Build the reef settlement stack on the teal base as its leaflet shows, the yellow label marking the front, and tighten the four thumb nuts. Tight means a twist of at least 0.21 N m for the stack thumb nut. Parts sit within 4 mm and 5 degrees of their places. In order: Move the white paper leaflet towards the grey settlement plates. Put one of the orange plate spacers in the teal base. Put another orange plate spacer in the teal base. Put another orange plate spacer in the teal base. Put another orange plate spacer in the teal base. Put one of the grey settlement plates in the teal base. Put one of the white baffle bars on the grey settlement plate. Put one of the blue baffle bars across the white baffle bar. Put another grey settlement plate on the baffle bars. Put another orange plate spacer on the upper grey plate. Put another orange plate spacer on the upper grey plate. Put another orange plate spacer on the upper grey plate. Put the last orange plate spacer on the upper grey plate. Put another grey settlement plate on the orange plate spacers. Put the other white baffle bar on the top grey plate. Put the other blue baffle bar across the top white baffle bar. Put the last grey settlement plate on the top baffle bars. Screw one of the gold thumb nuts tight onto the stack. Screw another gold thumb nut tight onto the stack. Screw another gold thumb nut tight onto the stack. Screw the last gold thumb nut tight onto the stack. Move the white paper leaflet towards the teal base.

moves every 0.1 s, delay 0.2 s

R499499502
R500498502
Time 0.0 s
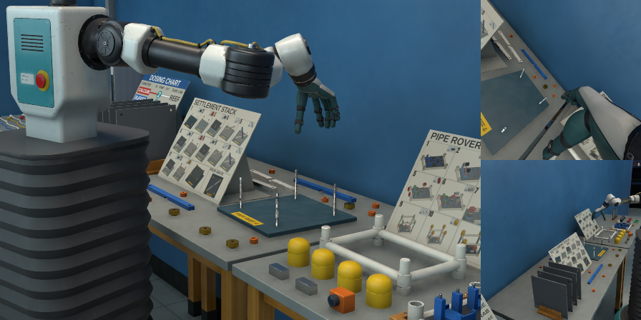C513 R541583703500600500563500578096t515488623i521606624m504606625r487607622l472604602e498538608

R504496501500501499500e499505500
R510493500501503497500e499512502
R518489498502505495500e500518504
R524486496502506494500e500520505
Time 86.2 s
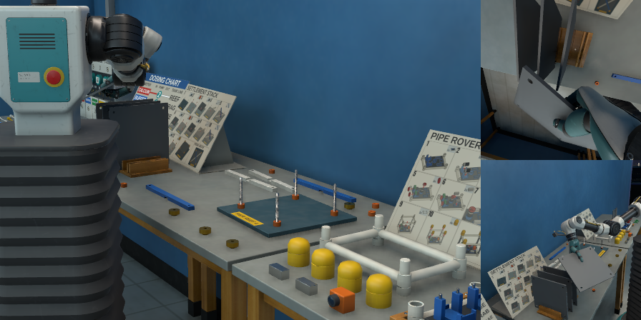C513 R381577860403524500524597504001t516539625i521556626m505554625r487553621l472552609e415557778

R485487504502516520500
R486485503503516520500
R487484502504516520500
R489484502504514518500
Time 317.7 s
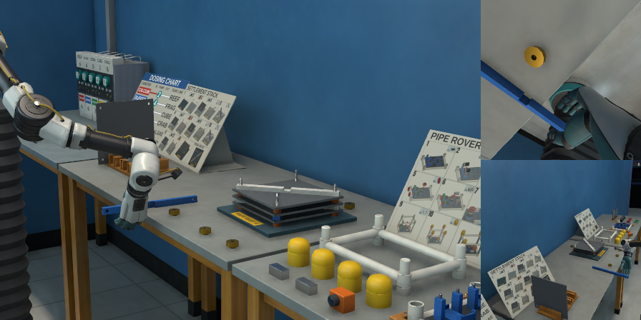C513 R417648746450522583512598481046t515516624i521577625m504577625r487578622l472579609e363576712

R506455500491497496500m500495500r500495500l500494500
R508470504486495493500t500501500i501500500m500499500r500496500
R512489506482494491500t501505499i500498500m500498499r500497500
R514499506480494489500t500503500i500497500m500498500
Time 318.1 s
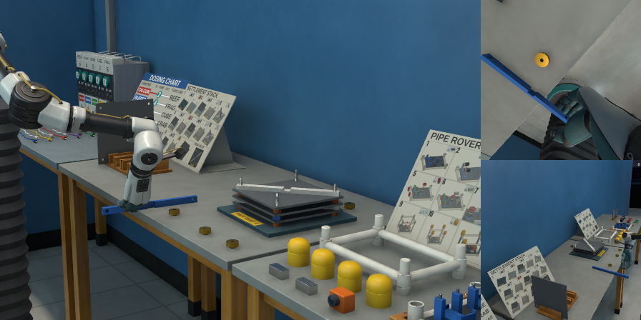C513 R419635744449529581515596475036t515521624i521572625m504572625r487573622l473573609e363567703

R515500506480495488500t501504500m500498500
R514501507480496487500t500499500i500501500m500501500
R513501508480497486500t500499500i500499500m500499500
R511501509480498486500i500499500
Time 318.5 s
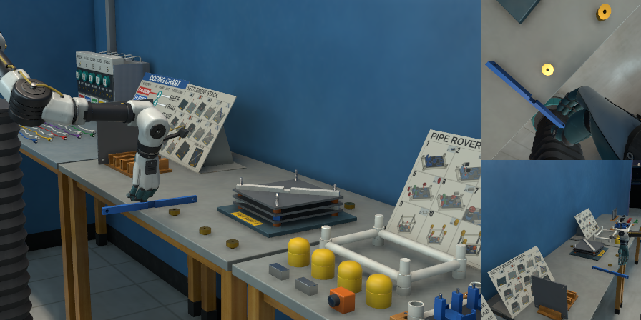C513 R425634745450559563533580450029t515525624i521569625m504570625r487570622l473572609e363570705

R509502510481499486500i500499500m500499500
R508502512481500485500
R507502515481502485500
R507502520482504485500
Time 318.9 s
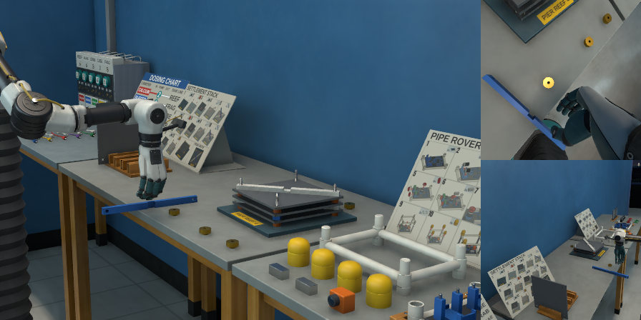C513 R430635747461580545546559434030t515524624i521569625m504569625r487570622l473572609e361578711

R506503526482505485500
R503503534482506485500
R500503543482507486500
R497502546485507489500
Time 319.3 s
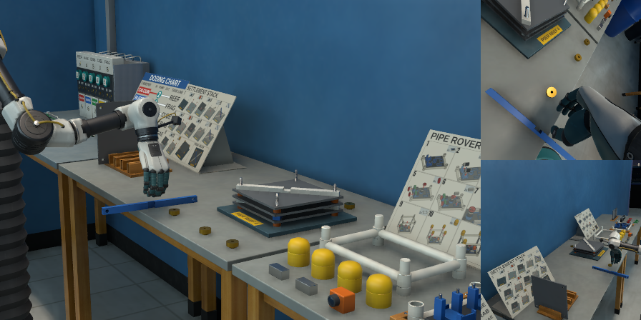C513 R435637755484597520552526419030t515524624i521569625m504569625r487570622l473572609e354596737

R496501543487506492500
R497500529492503495500
R498500512
hold
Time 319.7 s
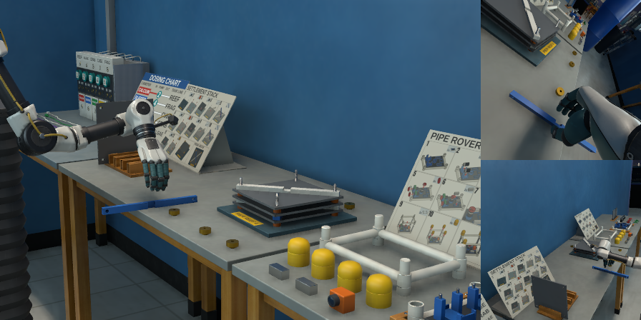C513 R435638771499600501546501411030t515524624i521569625m504569625r487570622l473572609e350600761

R498499499500500500500
hold
hold
hold
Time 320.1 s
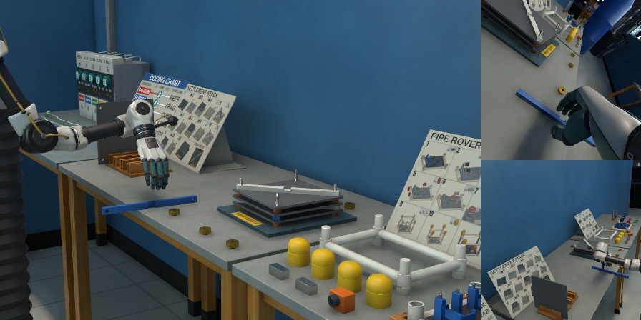C513 R435638772500600500546500411030t515524624i521569625m504569625r487570622l473572609e350601762

R499509499500501500500
R499518498
R498519498500501500500
R499513499
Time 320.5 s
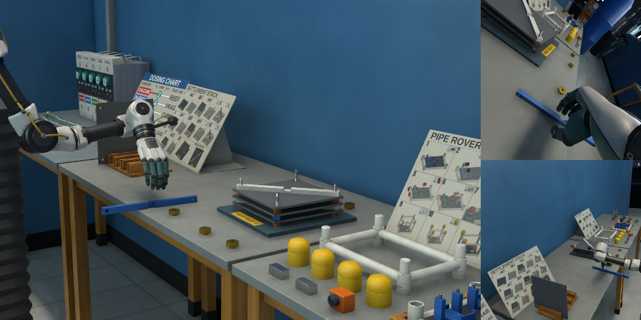C513 R435641772500600500546500411030t515524624i521569625m504569625r487570622l473572609e350601762

R499509500
R499507500
R499504500
hold
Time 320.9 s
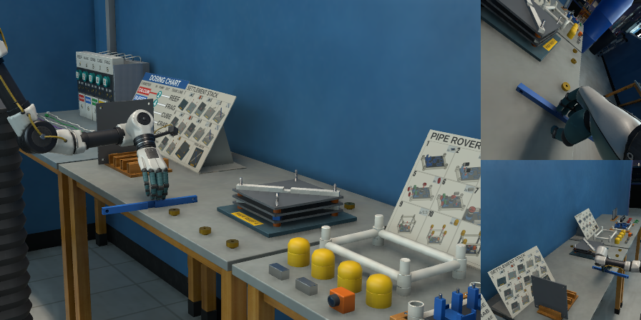C513 R435646772500600500545499411030t515524624i521569625m504569625r487570622l473572609e349601762

R499504499
R500503498
R500503497i500502501m500501501
R500502497
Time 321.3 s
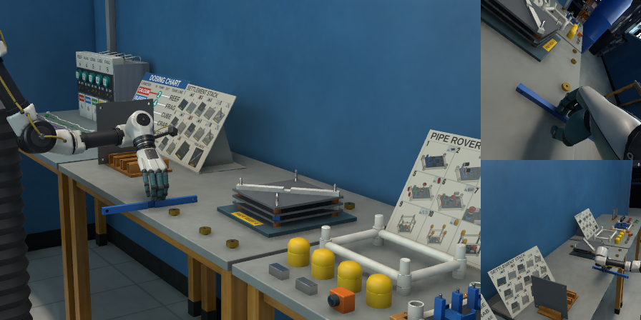C513 R435646771501600499545499411029t515524624i521568625m504568625r487570622l473572609e349601762

R501502496i501505501
R501502496i501506502m500503502
R500503497
R500502497m500505502
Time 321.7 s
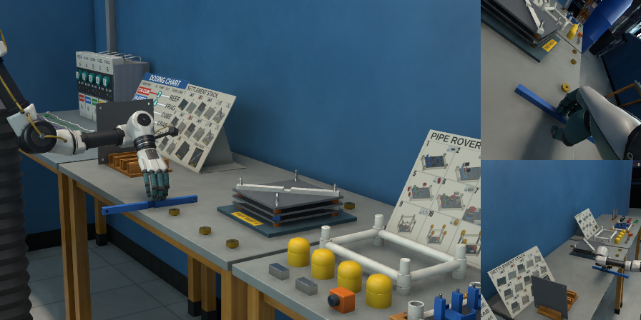C513 R436646770501600499545499411029t515524624i521568625m504567624r487570622l473572609e350601761

R500502497i500498499
R500502497m500505502
R501501497m500501501
R501498497m500498499
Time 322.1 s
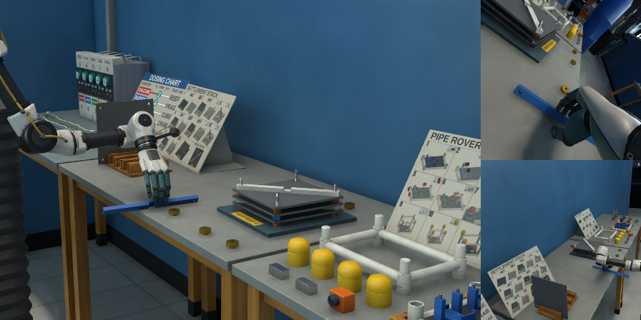C513 R436647768500600500545500411032t515524624i522570626m504571626r487570622l473572609e350601760

R501498497
R501499497
R501500497
R501499497
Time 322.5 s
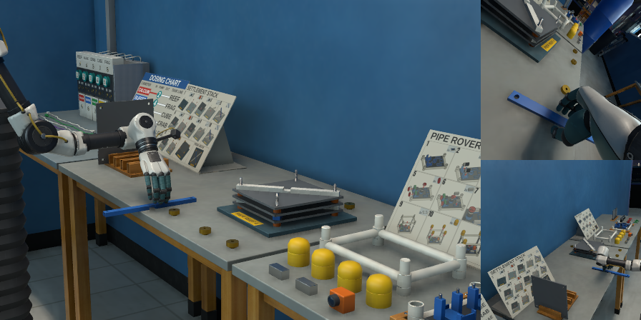C513 R437648767500600500545500411031t515524624i522569625m504570625r487570622l473572609e351600759

R501499497
R500499496t500497500i499503500m500502500r500503500l500503500
R501492492
R500484488i500502500m500502500
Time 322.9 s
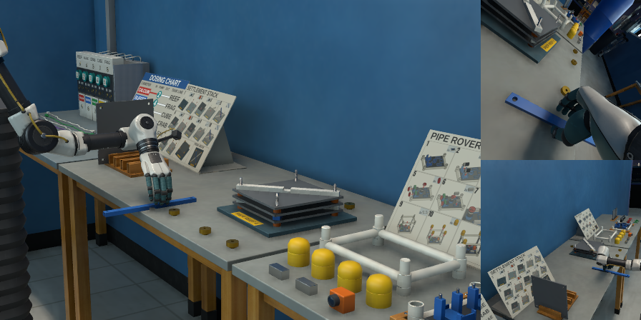C513 R438648766500600500545500411031t515524624i521570625m504570625r487570622l473572609e351600758

R488480485
R472484484
R464486484
R466489486
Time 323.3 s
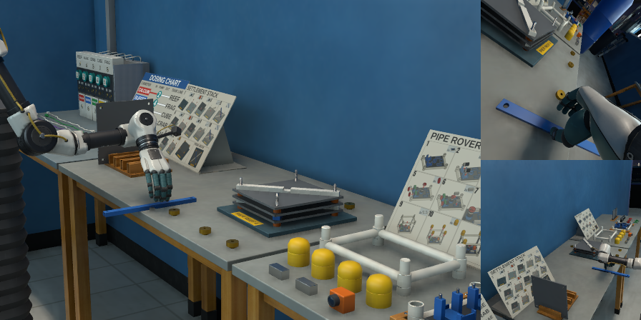C513 R437644761500600500545500411036t515521624i521572625m504572625r487573622l473575609e351600753

R479492492
R491497498
hold
R500499501
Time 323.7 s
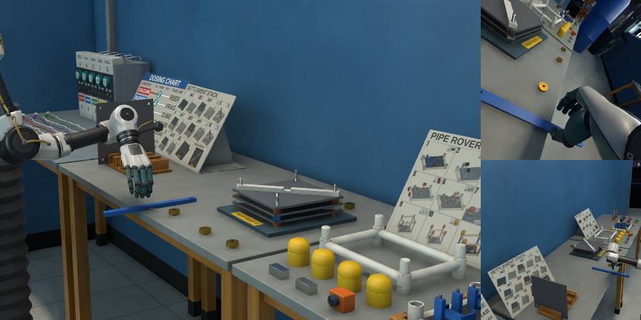C513 R425639756501600500545500411036t515521624i521572625m504572625r487573622l473575609e341603742

hold
R498505502500498500500
R496516504500494500500
R495525505500492500500
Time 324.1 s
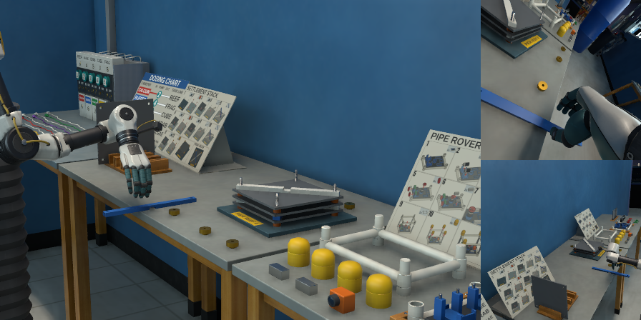C513 R425640756500600500545500411036t515521624i521572625m504572625r487573622l473575609e342603742

R497527503500494500500
R499521502
R499510501
hold
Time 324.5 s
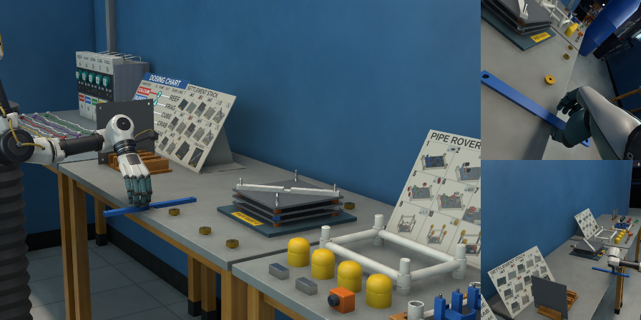C513 R424650757500600500553500415036t515521624i521572625m504572625r487573622l473575609e337605743

hold
R499501500
Rt500505500i500495500m500495500r500495500l500495500
hold
Rm500495500r500495500l500495500
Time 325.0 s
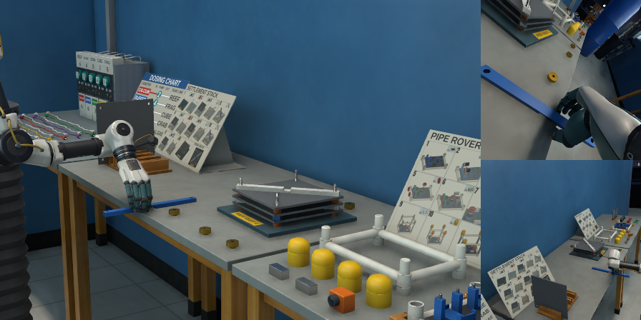C513 R424651757500600500553500415036t515521624i521572625m504572625r487573622l473575609e337605743

Rt500505500i500495500m500495500r500495500l500495500
Ri500495500m500495500r500495500l500495500
Rt500506500i500495500m500495500r500495500l500495500
Rt501507500i500495500m500495500r500495500l500495500
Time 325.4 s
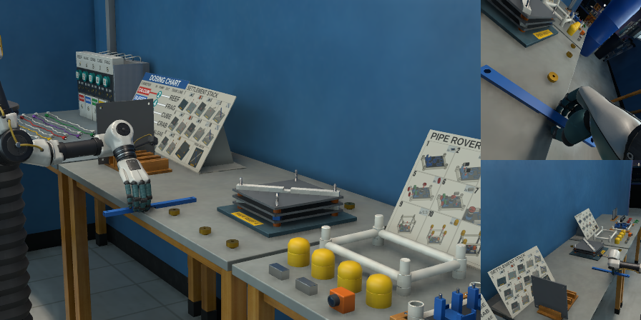C513 R424651757500600500553500415028t514523625i521567625m504565625r487566622l473568609e337605743

Ri500495500m500495500r500495500l500495500
Rt501509499i500495500m500495500r500495500l500496500
R500502499t500510499i500494500m500494500r500495500l500495500
Rt500507499i500494500m500494500r500495500l500496500
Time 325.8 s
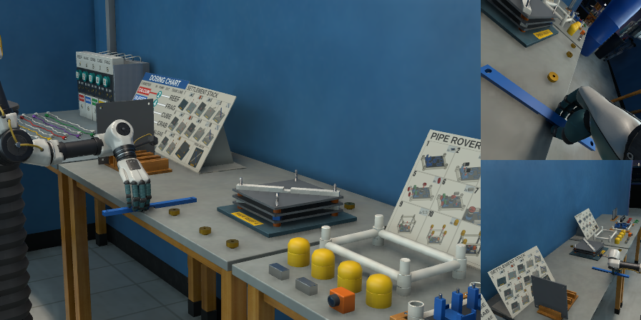C513 R423651757500600501553501415019t515525625i521559626m504559626r487559622l473561609e337604743

Rt501508498i500498499m500499499r500495500l500494500
Rt501513497i499498498m500499498l500496500
Rt502518495i499496497m500499498r500498499
R499500500499500500500r500498499
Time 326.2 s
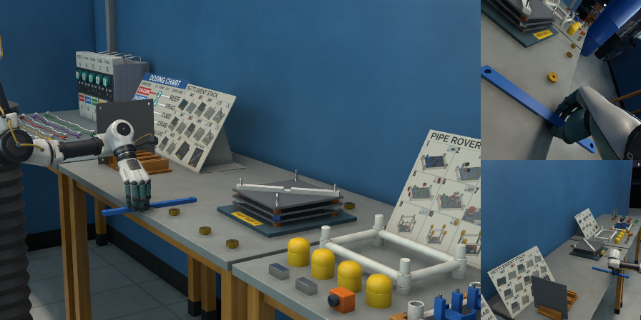C513 R424651757500600501553501415017t514525625i521557625m504557625r487555622l472555609e337604743

R499487500i500494498m500497499
R501471499499499500500i500493498r501498499
R515460494499496499500t500515497i500492498
R529459487500492499500
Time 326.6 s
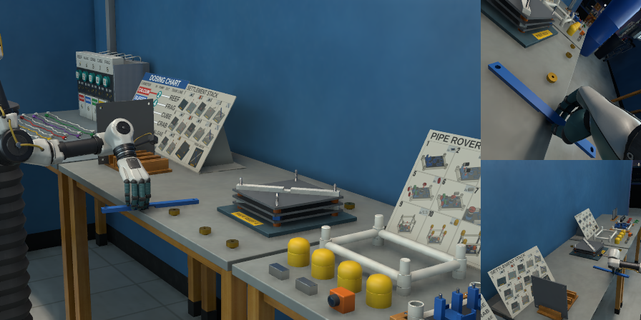C513 R424648757500600500553500415015t516528625i521559625m504557625r487555622l473554609e337604743

R541463481500488499500
R546467477500485500500
R548472474499484501500t498514496i499491497
R547473473499484501500
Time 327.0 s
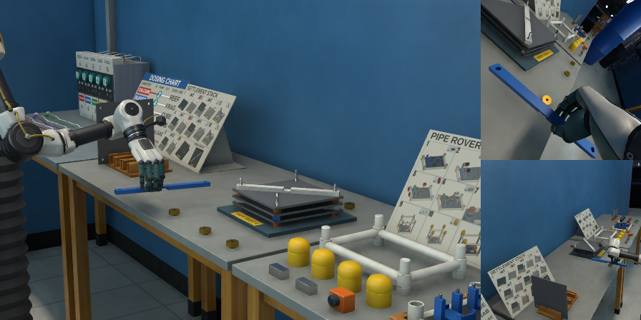C513 R439632750500600500566500425015t516528625i521559626m504557625r488555622l473554609e350597732

R546472471500484500500
R544471469500484499500
R542470467500484499500
R539471467500484499500
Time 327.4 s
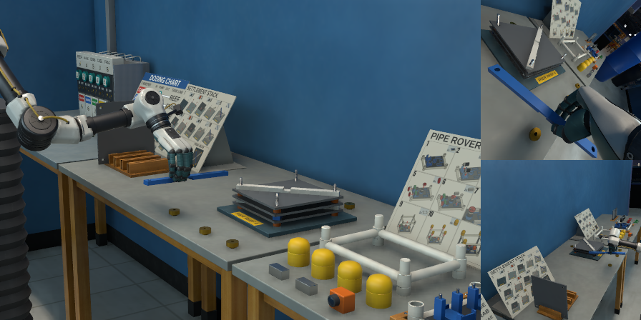C513 R458622738499600499581500442015t515528625i521559626m504557625r488555622l473554609e363584723

R533473470501485499500
R524478476501489499500
R512486486500494499500
hold
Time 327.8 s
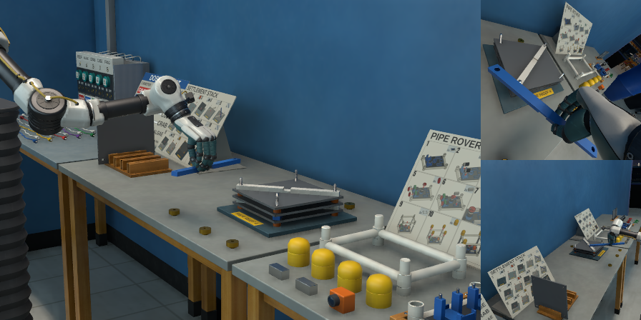C513 R471613727499600500591501458015t515528625i521559626m504557625r488555622l473554609e369575718

R499498501
R499498501500500499500
hold
hold
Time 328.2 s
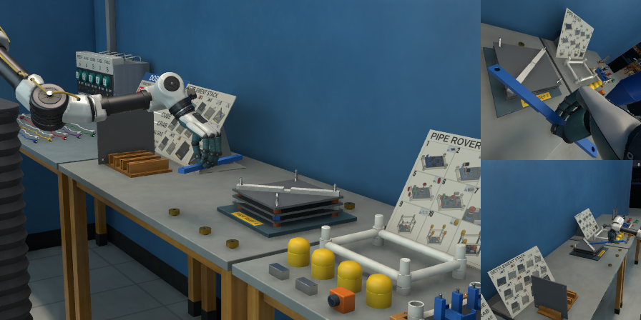C513 R474611724500600500592500461015t515528625i521559626m504557625r488555622l473554609e371572717

B500498501
B502491505
Rt497514496 B504482510
B506472515
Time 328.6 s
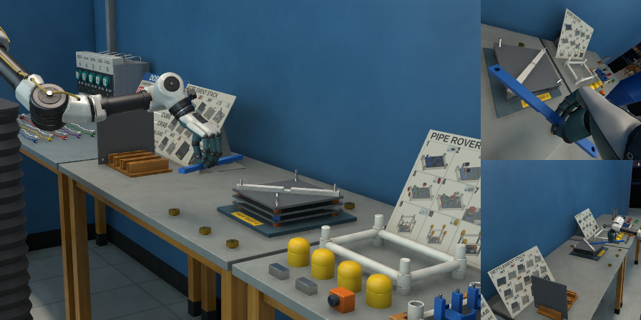C513 R474611725500600500592499462015t515528625i521559626m504557625r488555622l473554609e373572717

B507464520
B509457524
B510453526
B511450528
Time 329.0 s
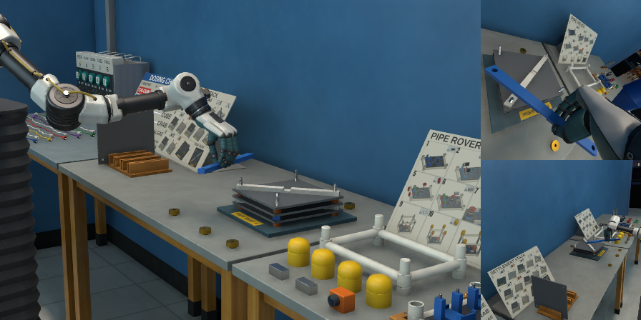C513 R490612725500600500594500467015t514528625i521559626m503557625r488555622l473554609e388572713

B511450528
B511451527
B510453526
B509459523
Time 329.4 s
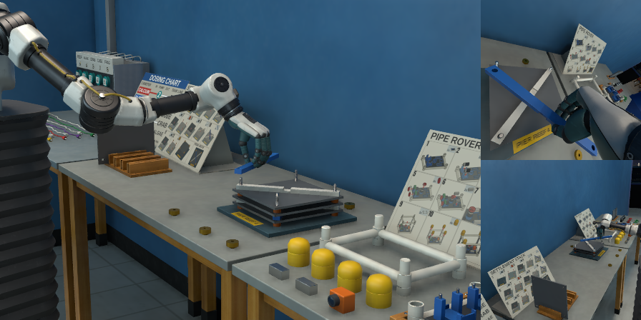C513 R509611728500600500596500473015t514528625i521559626m503557625r488555622l473554609e405572709

B507466519
B505474514
B503483509
hold
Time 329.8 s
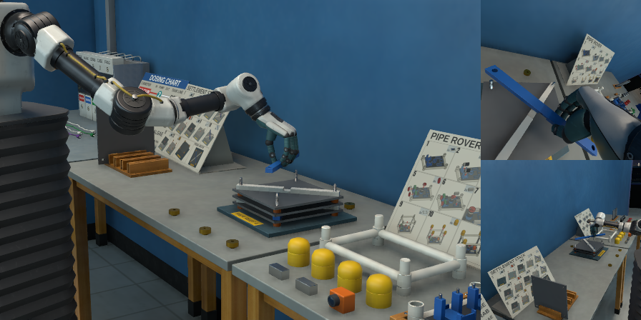C513 R527612732500600500598500480015t514528625i521559626m503557625r488555622l473554609e427572705

hold
hold
hold
hold
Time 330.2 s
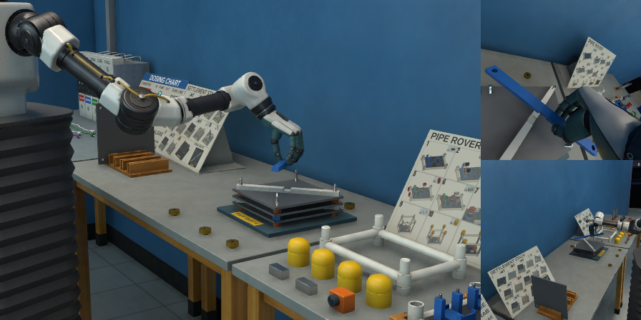C513 R527611733500600499598500481015t514528625i521559626m503557625r488555622l473554609e429572705

hold
hold
hold
hold
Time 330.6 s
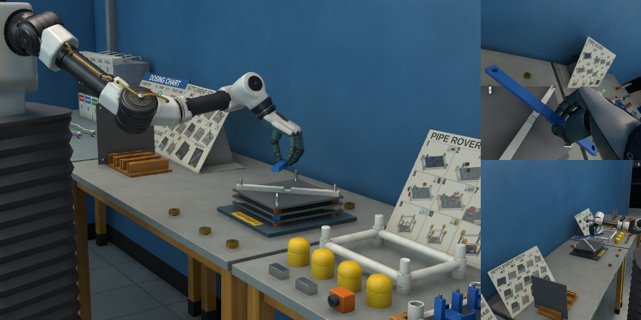C513 R528611733500600500598500481015t514528625i521559626m503557625r488555622l473554609e429572705

hold
hold
R498502501
R498507502501500500500
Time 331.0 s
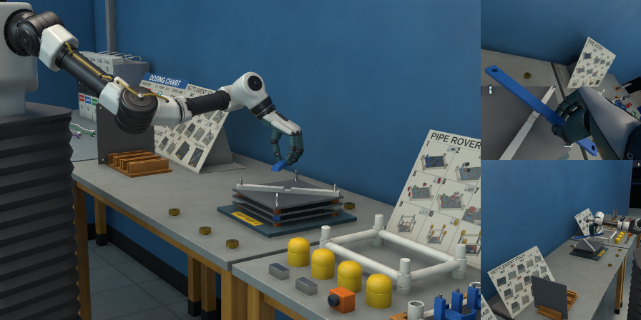C513 R528611733500600500598500481015t514528625i521559626m503557625r488555622l473554609e429572705

R498514502
R498516501
R498511500
hold
